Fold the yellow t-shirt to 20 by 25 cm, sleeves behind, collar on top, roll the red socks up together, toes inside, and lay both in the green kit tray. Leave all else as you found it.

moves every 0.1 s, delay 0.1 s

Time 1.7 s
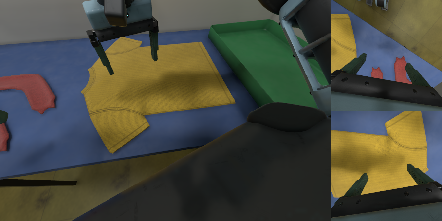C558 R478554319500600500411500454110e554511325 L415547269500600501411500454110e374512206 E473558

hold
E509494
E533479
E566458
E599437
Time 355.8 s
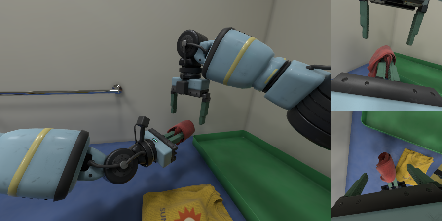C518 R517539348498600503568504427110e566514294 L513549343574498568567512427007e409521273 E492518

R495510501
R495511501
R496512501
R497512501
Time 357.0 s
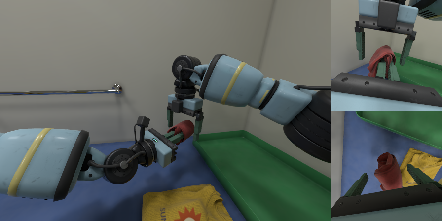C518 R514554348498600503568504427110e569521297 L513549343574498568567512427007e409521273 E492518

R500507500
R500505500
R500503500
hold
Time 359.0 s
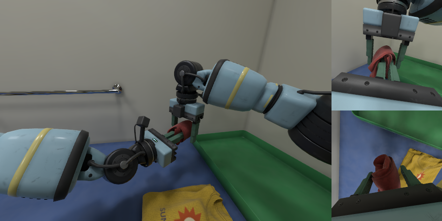C518 R515557347497600502568504427075e572523297 L513549343574498568567512427007e409521273 E492518

R502500498
R501500499500500500495
hold
R500500500500500500495
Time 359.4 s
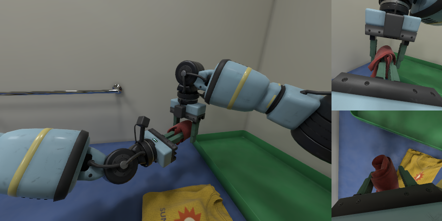C518 R516557346497600503568504427065e574523297 L513549343574498568567512427007e409521273 E492518

hold
R500500500500500500495
hold
R500500500500500500495
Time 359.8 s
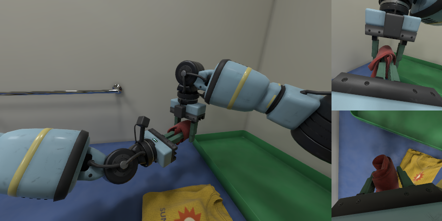C518 R516557346497600503568504427055e574523297 L513549343574498568567512427007e409521273 E492518

hold
R500500500500500500495
hold
R500500500500500500495
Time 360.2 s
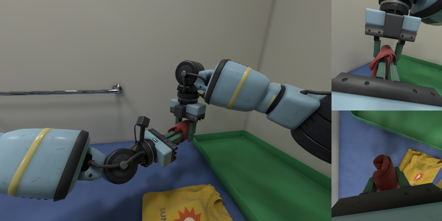C518 R516557346497600503568504427045e574523297 L513549343574498568567512427007e409521273 E492518

hold
R500500500500500500495
hold
R500500500500500500495
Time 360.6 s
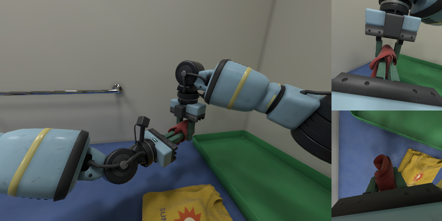C518 R516557346497600503568504427035e574523297 L513549343574498568567512427007e409521273 E492518

hold
R500500500500500500495
hold
R500500499500500500495
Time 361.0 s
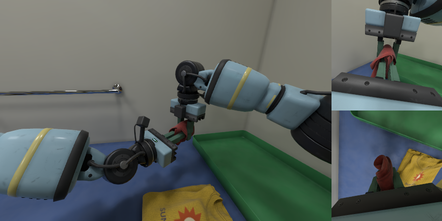C518 R516557346497600503568504427026e574523297 L513549343574498568567512427007e409521272 E492518

hold
R500499500500500500495
hold
R499500500500499500495
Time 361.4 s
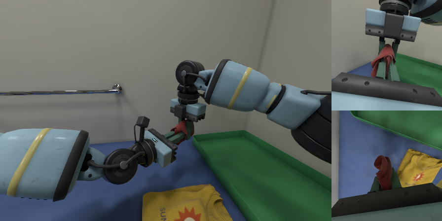C518 R516557346497600503568504426020e574523297 L513549343574498568567512427007e409521272 E492518

hold
R500500499500500500500
hold
R500500500500500500495
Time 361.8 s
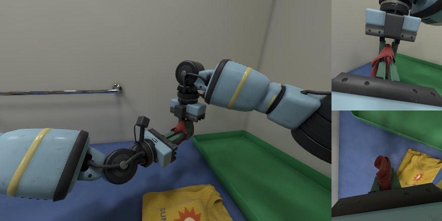C518 R516557346497600503568504427018e574523297 L513549343574498568567512427007e409521272 E492518

hold
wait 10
L500500500500500500510
hold
hold
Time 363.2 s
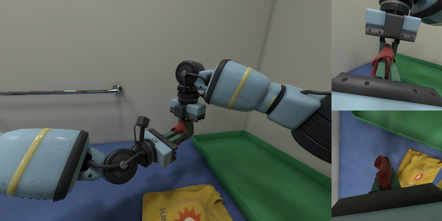C518 R516557346497600503568504427017e574523297 L513549343574499568567512427016e409521272 E492518

hold
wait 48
L499500500
L498500499
L497500497
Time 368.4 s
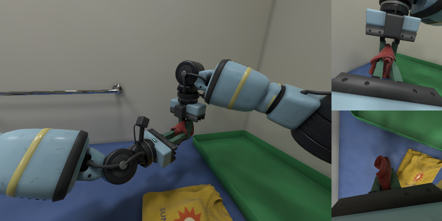C518 R516557346497600503568504427017e574523297 L512549343574498568567512427017e409521272 E492518

R500500499500500500505 L497500497
L496500497
L495500496e493503498
L495500495e491505498
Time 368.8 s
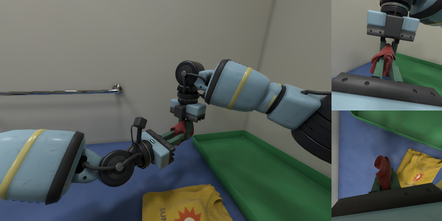C518 R516558346497600503568504427017e574523297 L511549341574498568567512427017e407521272 E492518

L495501495e491506498
L494499495e490505497
L494500494
L493499493
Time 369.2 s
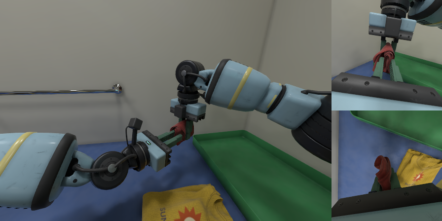C518 R516557346497600503568504427017e574523297 L509549339574499568567512427017e404523270 E492518

L493500493
L493500493500500500503
L492500493
L491500493500500500509
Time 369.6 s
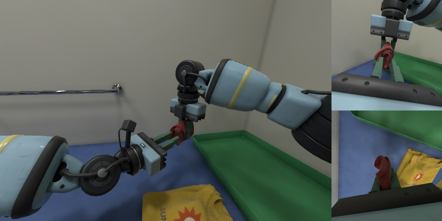C518 R516557346497600503568504427017e574523297 L506549336574498568567512427020e400523269 E492518

L492500493
L493500493500500500510
L493500493
L494500494500500500510
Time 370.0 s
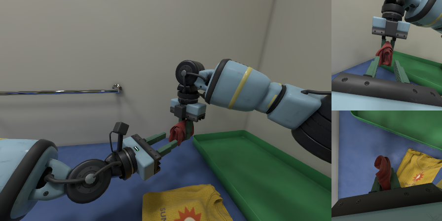C518 R516557346497600503568504427017e574523297 L502549333573499568567512427040e396522266 E492518

L495500496e493504497
L497500497
hold
L499500499
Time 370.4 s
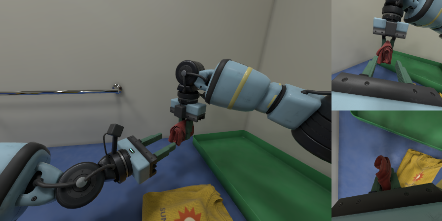C518 R516557346497600503568504427017e574523297 L500549331573499568567512427050e394523265 E492518

hold
hold
R504500502500499499500 L498500500498500502500
R509501504500498498500 L496500500496499503500e498489494
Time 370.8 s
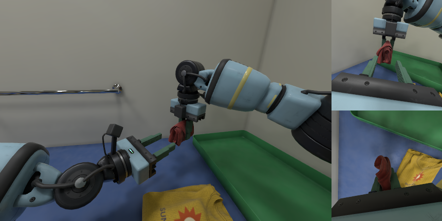C518 R516557346497600503568504427017e574523297 L500549331573499568567512427050e393523264 E492518

R512502506500497498500 L494499499494498504500e499485492
R513502506501497498500 L494499499494498505503e500483491
R514502506501497498500 L494499498494498506500e501481490
R515502506500496498500 L493500498493498506500e501480489
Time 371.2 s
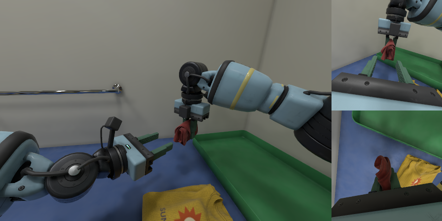C518 R521558348500600503571502430017e575523297 L497549330571509569568511428053e393517261 E492518

R516502507500496498500 L492499499493498506500e502478488
R517503507501496497500 L492500499492498506500e505478488
R518504508501496497500 L492500499492497506500e506478488
R519504508500495497500 L491500500492497507503e502486490
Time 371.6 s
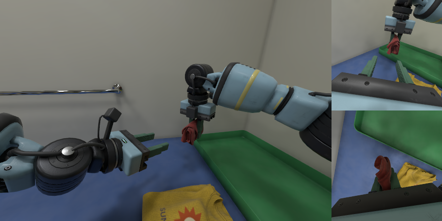C518 R528559351504600504575500434017e578524296 L494549330568523570570509429053e394509257 E492518

R519503508500495497500 L491500500492497507500e497495493
R518504508501496497500 L491500499492497506500e495499495
R518503508501496497500 L491500499492498507500e495500496
R519504507501495497500 L491500499492498507500e496500497
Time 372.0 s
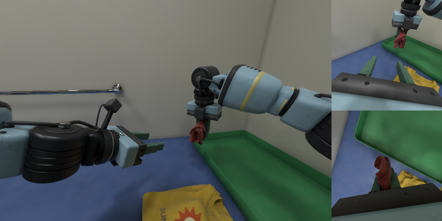C518 R536561355508600505579497439017e581525296 L490549329562537569572508431056e394506253 E492518

R520505508501494496500 L490502499491497507500e498500498
R521504508501494496500 L490502499491497508503e499499499
R522504509501494496500 L490502499491497508500e500499499
R522505509501494496500 L489502499490497508503e501500501
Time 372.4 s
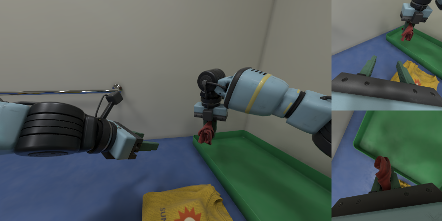C518 R545563358513599507584493446017e584526296 L486549329554552566574507433059e392506252 E492518

R522506508500494496500 L489502499490497508500e500503503
R522505508500494496500 L489502499490497508500e500505505
R522505508501494496500 L489502499490496506500e501507506
R522505508501494496500 L489502500491493504500e501507506
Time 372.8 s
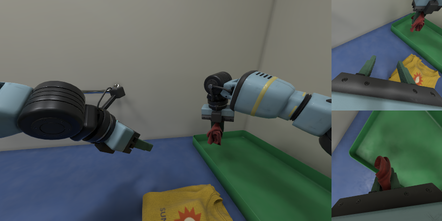C518 R554565362518598509588488453017e587527295 L481550329545567559576506436059e392507254 E492518

R522505508501494496500 L488502500491490503500e501507506
R521505508501494496500 L488502501491488501500e502507507
R520506507500494495500 L488502502491487500500e502507507
R521505507499494493500 L488502502492486500500e502507507
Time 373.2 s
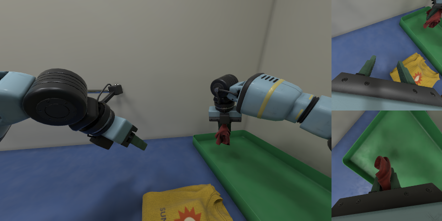C518 R564567365522597512591484461017e591528294 L476550329534576555585500447059e392510256 E492518

R522506507498494492500 L488502502492486500500e503507507
R521505507498494492500 L488502502491487500500e503508508
R521506506498495493500 L488502502491487500500e503509508
R520505506499495493500 L488503502492487500500e503509508
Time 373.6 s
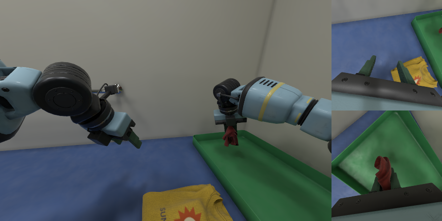C518 R573570368532594511591473469017e591529294 L471551330524583551594494466059e393514259 E492518

R520506505498494492500 L489504502492487500500e504510509
R520505505498494492500 L489502503492487500500e505509509
R519506505498495493500 L488503503492488500500e505510509
R519505505499495493500 L488503503492488500500e505511509
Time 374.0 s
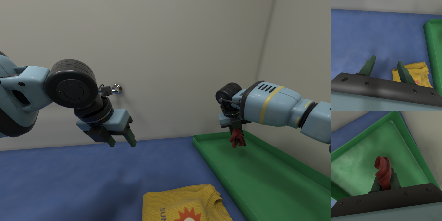C518 R582572370541590512590462477017e592530295 L466553331515589544598490486059e395518263 E492518

R518505504499495493500 L489504503492488500500e506508508
R517505504498495493500 L489504503492488500500
R516505504498495494500 L490503503493488500500
R515505504498495494500 L489503503493488501500
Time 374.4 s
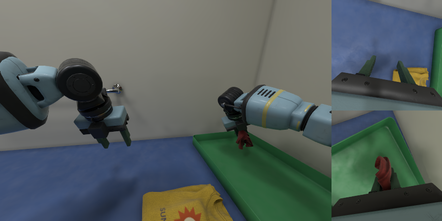C518 R589574372549586513587453485017e593531294 L461554332508593535599489505059e397521266 E492518

R516505503499495494500 L490504503493489501500
R515505503499496494500 L490504503493490500500
R514505503499496494500 L490504504493490500500
R512504503498496494500 L491503504493490500500
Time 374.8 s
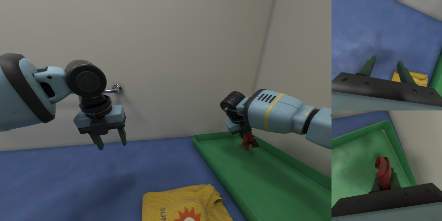C518 R596577374555582515583446491017e594532294 L457556333503597526597491522059e400521268 E492518

R512504502498496495500 L492503503494490500500
R511504502499496495500 L492503503494490500500
R510503502499497495500 L491504503494491500500
R509503502499497496500 L492504503495492500500
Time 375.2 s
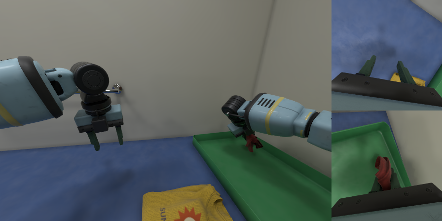C518 R601578375560578516579439497017e596533294 L453557335500599517593494537059e403521269 E492518

R508503502499497496500 L493503503495492500500
R508503501499497496500 L494502502495492500500e506498502
R505502501 L496502502497495500500
R502501500
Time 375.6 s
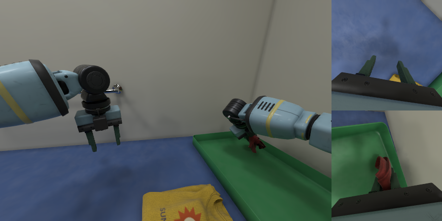C518 R604580375564575517576435501017e597534294 L450559336499600509588496547059e405522271 E492518

hold
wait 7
R500501500
R500503500
R500505500499499499500
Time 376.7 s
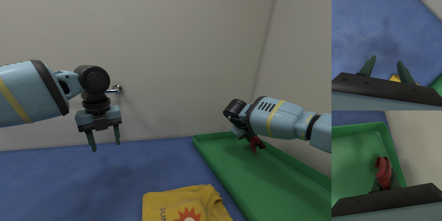C518 R604580375564575518576435501017e597534294 L450559336499600509588497548059e405521271 E492518

R499506500
R498506500499499499500
R498505500
R497505499499499499500
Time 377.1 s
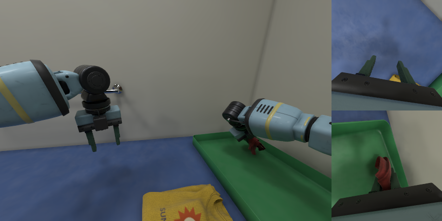C518 R604582375564575517576435502017e597535294 L450559336499600509588497548059e405521271 E492518

R496505499
R495505499500500499500
R493505499
R491505499
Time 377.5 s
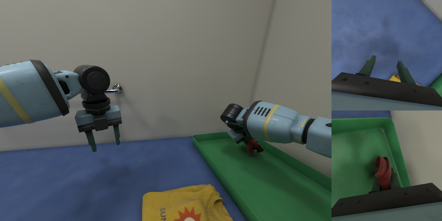C518 R602584375565574517575434503017e596536294 L450559336499600509588497548059e405521271 E492518

R490505499
R489504498
R489504498
R490504498499500499500
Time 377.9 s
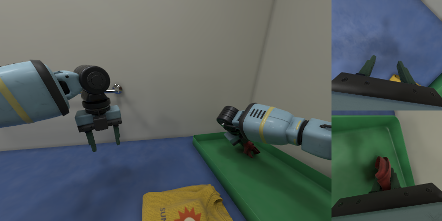C518 R598586374565574517575434503017e595537295 L450559336499600509588497548059e405521271 E492518

R491504499
R491503499499499498500
R491502499e494498502
R491502498e495498502
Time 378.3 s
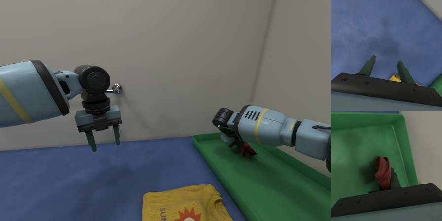C518 R594588374566573517574433504017e592538296 L450559336499600509588497548059e405521271 E492518

R491502499500500499500e494499502
R492502499
R493501499499500499500
R494502499499499499500
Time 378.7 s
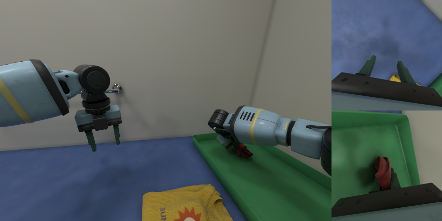C518 R590589373567572517573432504017e590537297 L450558336499600509588497548059e405521271 E492518

R494501499
R497501499500500499500
R499500500
R500500500
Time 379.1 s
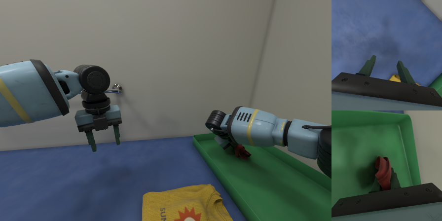C518 R588589373567572517572431505017e589537297 L450559336499600509588497548059e405521271 E492518

hold
hold
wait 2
R502498500499500500512
R503496500499500500525
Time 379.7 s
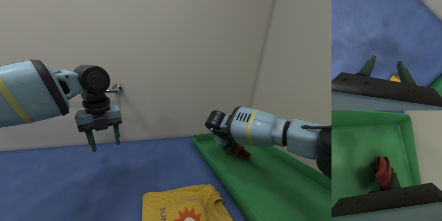C518 R588589373568572517572431505017e588537297 L450559336499600509588497548059e405521271 E492518

R503495500
R503495500500499501522
R501495500500499503500
R499496500499499505515
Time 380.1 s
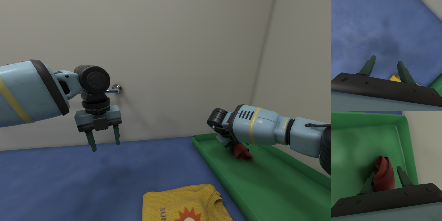C518 R589587373567573517573432506056e589536297 L450559336499600509588497548059e405521271 E492518

R498496500499499507500
R498498499499499509515
R499498499499499510500
R497499500498499511514
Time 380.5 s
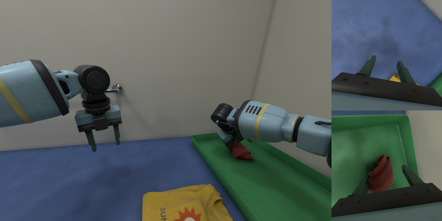C518 R589586373558580516580441507084e592535296 L450559336499600509588497548059e405521271 E492518

R497500500498499512500
R497501500498499513511
R498502500498499514500
R497503500498499514500
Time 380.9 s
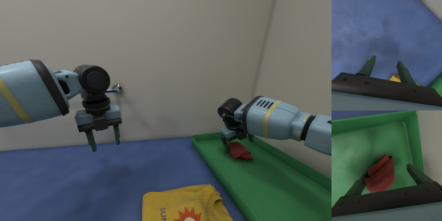C518 R587586373542590514589456510108e596535294 L450559336499600509588497548059e405521271 E492518

R496502499498499513500
R494501499499498512500
R495497500499499511500
R495493500499499510500
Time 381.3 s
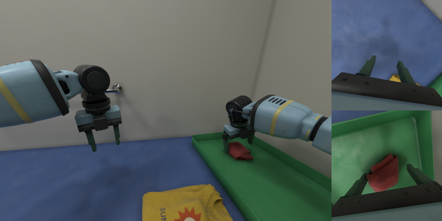C518 R586587372524596513596474513108e599537293 L450559336499600509588497548059e405521271 E492518

R497486500500499508500
R500482500501499507500
R503479500501499507500
R505480501501499507500
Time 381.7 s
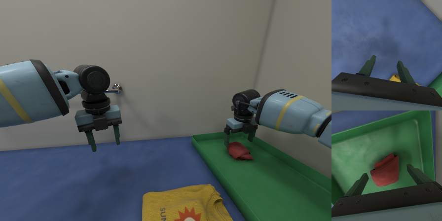C518 R585580372512598513598486514108e601536292 L450559336499600509588497548059e405521271 E492518

R506480501501499508500
R508482502501499507500
R509485502501499506500
R509489502500499505500
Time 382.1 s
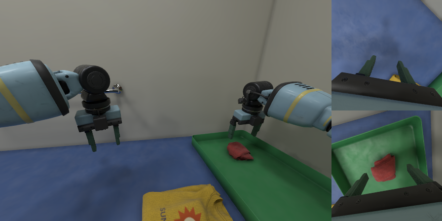C518 R588572373501599515599496515108e602533291 L450559336499600509588497548059e405521271 E492518

R507491501500500503500
R505493501
hold
hold
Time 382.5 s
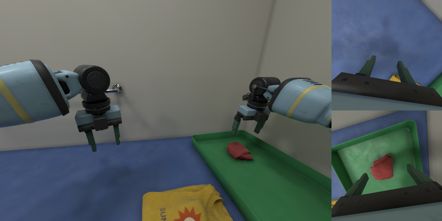C518 R591569374498599515599500515108e601532291 L450559336499600509588497548059e405521271 E492518

hold
R498503499
R496506498499500500500
R495509498498501500500
